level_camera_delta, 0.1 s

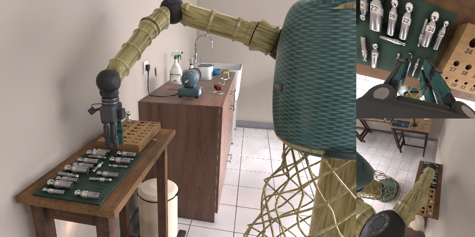R -242 425 1025, 2 100 0, 23 -1 97, 31. Camera 510, 0 31 95, 100 0 0

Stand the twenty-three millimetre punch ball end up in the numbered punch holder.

R497510479498500491500
